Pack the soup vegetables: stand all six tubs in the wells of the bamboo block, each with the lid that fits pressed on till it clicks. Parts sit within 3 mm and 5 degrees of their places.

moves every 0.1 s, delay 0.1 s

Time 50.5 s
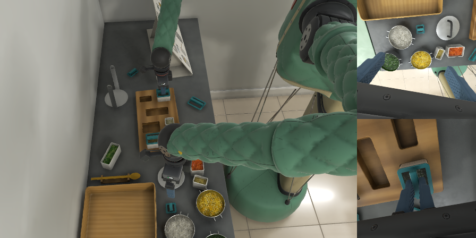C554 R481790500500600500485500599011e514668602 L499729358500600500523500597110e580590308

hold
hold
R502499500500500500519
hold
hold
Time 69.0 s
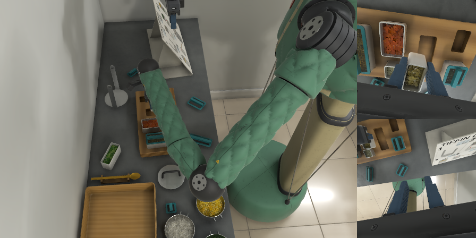C554 R494710521500600500485500599030e539617633 L470778472500600500495500600034e526734357

L475507546500495500500
L476510544500495501500
L481515535500496501500
L486519527500496501500
L493519514e496505519
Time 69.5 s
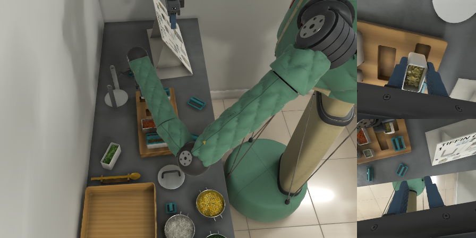C554 R494710521500600500485500599030e538617633 L457784494501600499487501599034e517741382

L498515505e498502509
L501508499
hold
hold
hold
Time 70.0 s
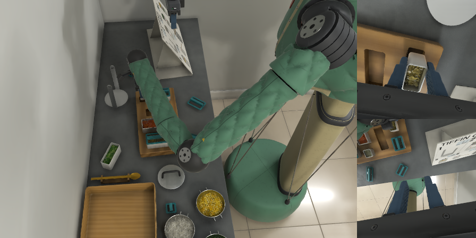C554 R494710521500600500485500599030e539617633 L456790497500600500485500599034e516742386

hold
hold
L501498499
L501498498
hold
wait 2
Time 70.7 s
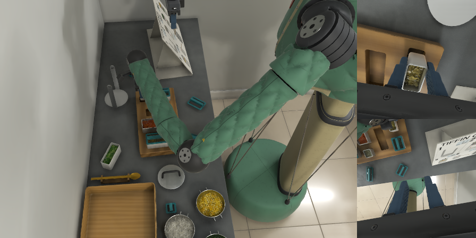C554 R494710521500600500485500599030e539617633 L456790496500600500485500599034e516742385

L500500500
L499501499
L499502498
L500503499
L500504500
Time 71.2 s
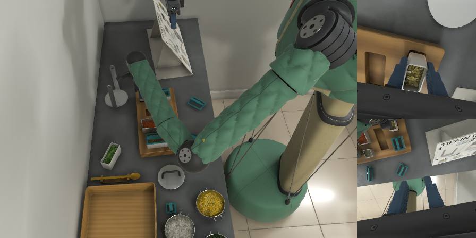C554 R494710521500600500485500599030e539617633 L455791496500600500485500599034e517742385

L501504500
L501504500
L501504500
L501504500
L501504500
